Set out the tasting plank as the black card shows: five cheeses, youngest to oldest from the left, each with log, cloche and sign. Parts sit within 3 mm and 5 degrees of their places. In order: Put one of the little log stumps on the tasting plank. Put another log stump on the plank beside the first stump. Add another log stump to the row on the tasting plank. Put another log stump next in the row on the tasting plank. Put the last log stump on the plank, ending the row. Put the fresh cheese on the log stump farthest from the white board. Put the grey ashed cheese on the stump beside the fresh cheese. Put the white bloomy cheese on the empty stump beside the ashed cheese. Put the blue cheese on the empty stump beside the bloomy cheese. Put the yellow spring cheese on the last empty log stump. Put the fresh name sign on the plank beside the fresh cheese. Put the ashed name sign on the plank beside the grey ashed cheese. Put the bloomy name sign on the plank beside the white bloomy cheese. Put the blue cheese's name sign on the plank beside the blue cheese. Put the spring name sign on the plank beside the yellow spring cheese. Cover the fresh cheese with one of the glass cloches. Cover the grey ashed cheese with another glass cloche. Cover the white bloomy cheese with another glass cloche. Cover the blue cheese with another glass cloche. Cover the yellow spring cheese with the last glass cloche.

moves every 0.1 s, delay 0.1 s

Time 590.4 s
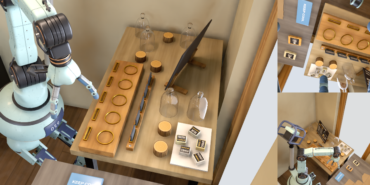C546 R445679415500600500543500590142t500418647i571541647m429541647e397625488

hold
B504503505
B515510518
B527518533
B537525545
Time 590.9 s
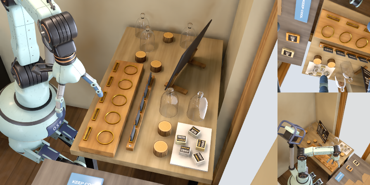C546 R452678418500600500540500592142t500418647i571541647m429541647e400625488

B541528550
B539527548
B530522538
B518513523
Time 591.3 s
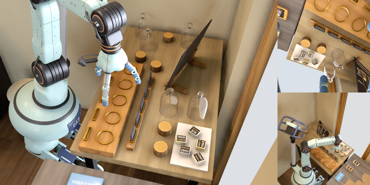C546 R485679432499600499525501597142t500418647i571541647m429541647e423625494

hold
hold
R501502509t500503500i497498500m503498500 B500500500
R508506522t500512500i490494500m510494500
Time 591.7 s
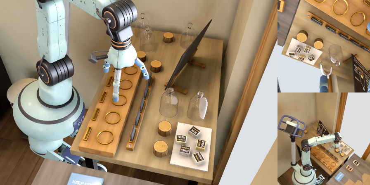C546 R487679435500600500524500597142t500419647i570540647m430540647e424625495

R514509535i490494500m510494500
R514510542t500510499i491495499m509495499
R515512550t500507499i491495499m509495499
R518514556t500505500i490495500m510495500
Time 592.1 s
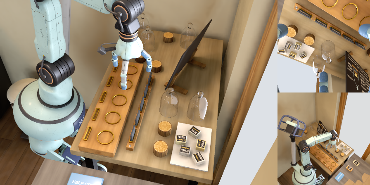C546 R494684454500600499524501597117t500433646i557533647m443533647e418624496

R519514557t500505500i489494500m511494500
R520515558501500500500t500506500i489494500m511494500
R519515558t500508500i490494500m510494500
R520515559t500509500i490494500m510494500
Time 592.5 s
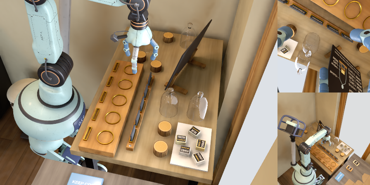C546 R503690479499600498524502597092t500440646i544526646m456526646e417624491

R520514558t500509500i496497500m504497500
R520515558t500509500i496497500m504497500
R519515557t500509500
R520515558t500502500i496498500m504498500
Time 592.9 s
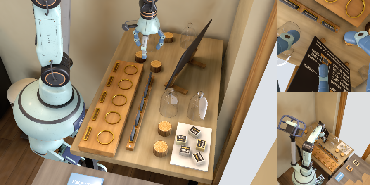C546 R511696505500600498524502597076t500452646i539522647m461522647e427625488

R520515558t500509499i485492497m515492497
R520515558t500503500i496498500m504498500
R520514557t500512498i489494497m511494497
R520515559t500500501i507504501m493504501
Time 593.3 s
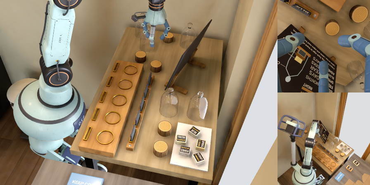C546 R520702530500600499524501597058t500459646i530517646m470517646e442628495

R520516559
R521515558
R521515559t500498500
R520516558
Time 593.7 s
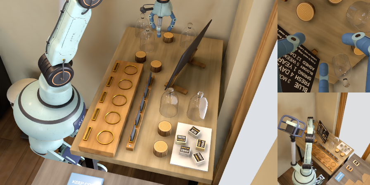C546 R529709556500600499524501597068t500458647i536521646m464521646e458636508

R519517557
R519519555
R517522549
R515525542
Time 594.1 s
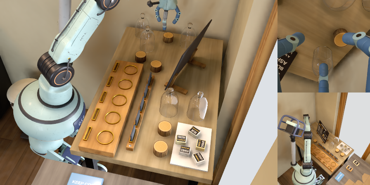C546 R537717580499600499524501597069t500457647i537521646m463521646e470650525

R512528532
R509530523
R506529514
R503524507
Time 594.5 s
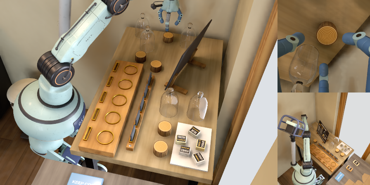C546 R541729591500600499524501597069t500457647i537521646m463521646e475660534

R501514502
R500504500
hold
hold
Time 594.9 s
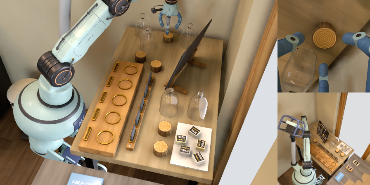C546 R541733591500600500524500597069t500457647i537521646m463521646e476661535

R501504501
R501509501
R501513501
R501517501
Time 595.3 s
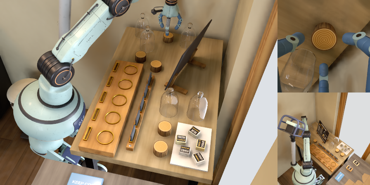C546 R541736592500600500524500597069t500457647i537521646m463521646e476662535

R501518501
R501517501
R501516500
R500514500
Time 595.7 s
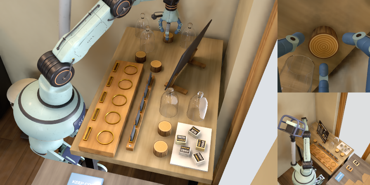C546 R542743592500600500524500597069t500457647i537521646m463521646e477664536

R500510500
R500507500
R500504500501500500500
hold
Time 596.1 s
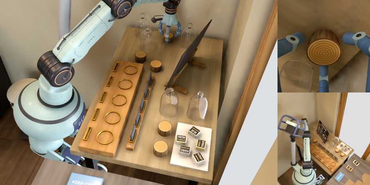C546 R542747592500600500524500597069t500457647i537521646m463521646e478665536

hold
Rt500506500i495497500m505497500
Rt500512500i490494500m510494500
Rt500512500i490494500m510494500
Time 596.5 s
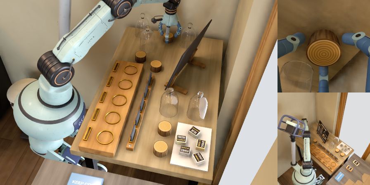C546 R542748592500600501524499597064t500460647i534520646m465520646e478665536

Rt500502500i499499500m501499500
Rt500503498i495497498m505497498
Rt500509497i488493496m511493496
R500498500t500513496i483490494m516491494
R500490500
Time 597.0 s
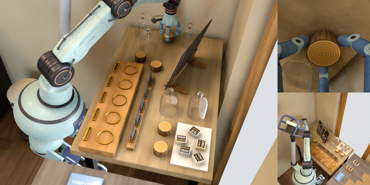C546 R542747592500600501524499597051t500467646i529517646m471516646e478664536

R500481500i485492495
R499470500i486492495
R499461500
R498458499
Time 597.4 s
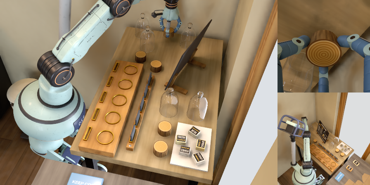C546 R542737592500600501524499597050t500467646i528517646m471516646e477663535

R497459496
R495463493
R493468490
R491475486
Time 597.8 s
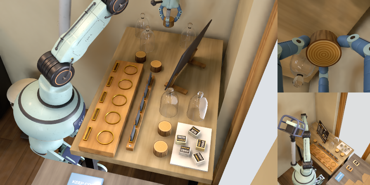C546 R540720590500600501524499597050t500467646i528517646m471516646e474658533

R488481482
R485486479
R483491476
R481497472
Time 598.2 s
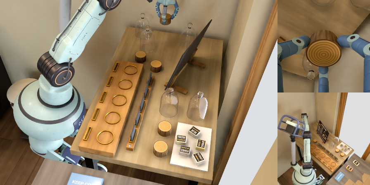C546 R533712580500600501524499597050t500467646i528517646m471516646e467646523

R478502468
R474507463499500500500
R471511459
R469513456
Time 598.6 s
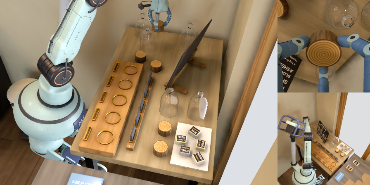C546 R522715564501600500524499597050t500467646i528517646m471516646e455635510

R468514454
R467514453
R467514453
R467515453
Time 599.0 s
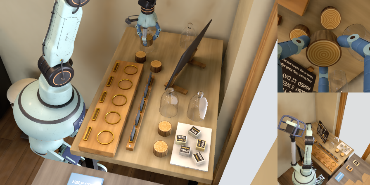C546 R509721546501600501524499597050t500467646i528517646m471516646e444629499

R468515455
R471518459
R476519466
R484520477
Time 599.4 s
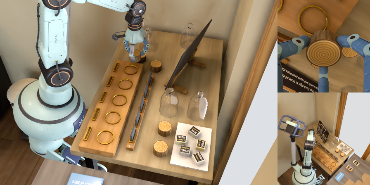C546 R494729526501600501524499597050t500467646i528516646m471516646e427625487

R491518487
R496511494i486491495
hold
hold
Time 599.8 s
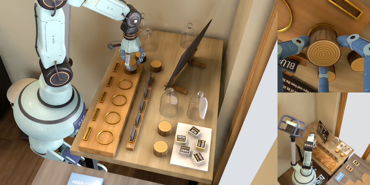C546 R492734522500600500524500597050t500467646i528516646m471516646e427625487

hold
hold
R500503500
R500506500
R500507500
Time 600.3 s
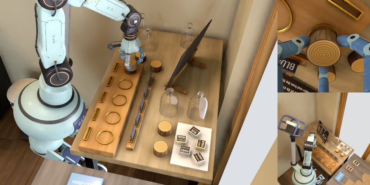C546 R492736522500600500524500597050t500467646i529516646m471516646e427625488

R500506500
R500506500
R500506500
R500504500
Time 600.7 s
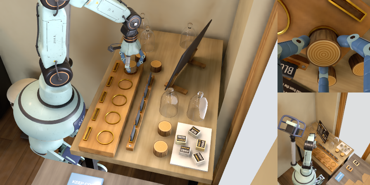C546 R492739522500600500524500597050t500467646i529516646m471516646e429625488

R500503500
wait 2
Rt500509497i489493496m511494496
R500500500t500503499i496498499m504498499
R500499500t500499500i501501500m499501500
R500498500t500497500i503502500m497502500
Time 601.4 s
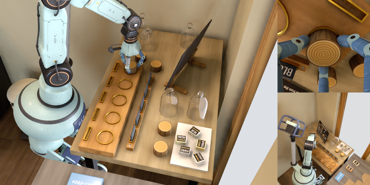C546 R492739522500600500524500597052t500466646i529517646m471517646e430625489

R500492500t500495500i504502500m496502500
R500485502500501500500t500491500i508504500m493504500
R502481507t500493500i506503500
R505481513500502500500t500496500
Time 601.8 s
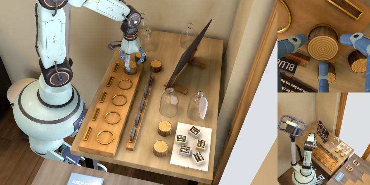C546 R492734523500600500524500597065t500459646i535520646m465520646e427625488

R509486521500505501500m499501501
R512493529500509501500
R516501537500513500500
R518507542500515500500
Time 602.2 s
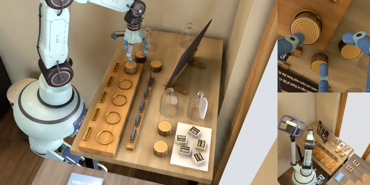C546 R496729533500600500534500594070t500457646i537521646m463521647e431626489

R517512540500515500500
R514516534501513500500
R509517523501509499500
R505517513501505499500
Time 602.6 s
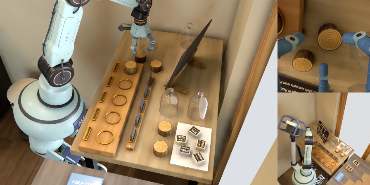C546 R503735550499600499553501585070t500457646i537521646m463521647e445629499

R502510505
hold
hold
hold
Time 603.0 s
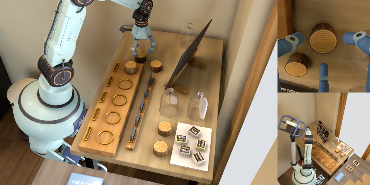C546 R504739552500600500555500583070t500457646i537521646m463521647e448631502

R500507500
R500514500500501500500
R500516500
R500516500
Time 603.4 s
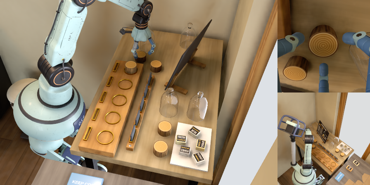C546 R504743552500600500556500583070t500457646i537521646m463521647e450632504

R500513500
R500509500
hold
R500501500
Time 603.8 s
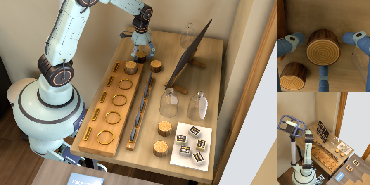C546 R504748552500600500556500583070t500457646i537521646m463521647e452633505

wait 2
Rt500511501i490495501m510494500
hold
Rt500512500i490495500m511494500
Rt500503499i497498499m504498499
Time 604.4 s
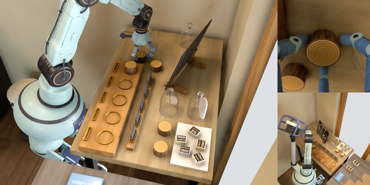C546 R504748552500600500556500583055t500465647i531518647m470518647e452633505

Rt500507497i491495496m509494496
Rt500512495i485491494m515491493
R500496499t500514496i483491494m517490493
R500487499t500513496i484491494
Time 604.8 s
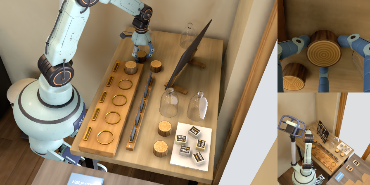C546 R504748552500600500556500583051t500467646i529517646m472517646e452633505

R499477497
R497471493
R495470488
R494473483
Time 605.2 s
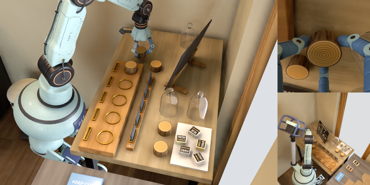C546 R504739550500600500556500583050t500467646i529516646m472517646e447630501

R493478477
R491482471
R489486467
R487490462
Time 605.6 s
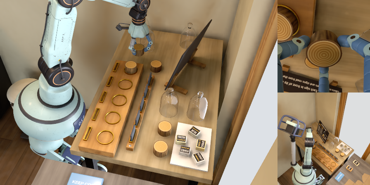C546 R500728538500600500556499583050t500467646i529516646m472517646e434626491

R486494457
R484497452
R483500449499499500500
R484504450
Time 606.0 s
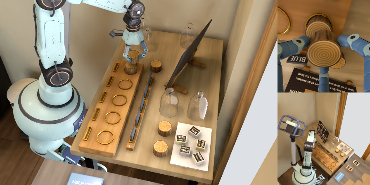C546 R494725521500600501556499583050t500467646i529516646m472517646e423625486

R486508456i485492495m515488494
R489513464
R493516475
R496518485
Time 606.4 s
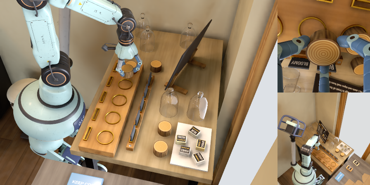C546 R487730501500600501555499583050t500467646i528516646m472517646e412624487

R498515492
R499507497
hold
hold
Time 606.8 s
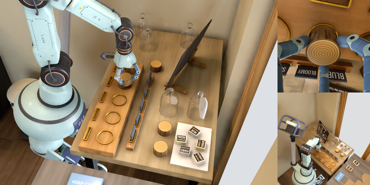C546 R486735498500600500555500583050t500467646i528516646m472517646e414624488

R499502500
R499505500i486492495m515487493
R499506500
R500505500
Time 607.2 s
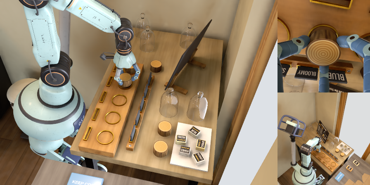C546 R486736498500600500555500583050t500467646i527516646m472517646e414624488

R500504500
R500504500
R500504500
R500503500
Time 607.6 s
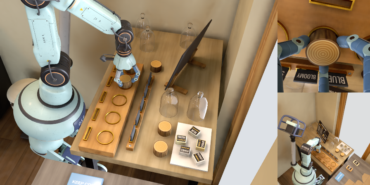C546 R486738498500600500555500583050t500466646i527516646m471517646e416624488

hold
hold
R500500500t500507498i493496498m508493497
R500499500t500499500i500500501m501500500
Rt500498500i502501500m498501500
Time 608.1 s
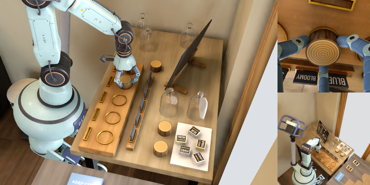C546 R486738498500600500555500583051t500466646i527516646m471517646e416624488

R500498500t500496500i503502500m497502500
R501491500t500492500i508505500m493504500
R502484502i508504500m493504500
R506482507t500496500
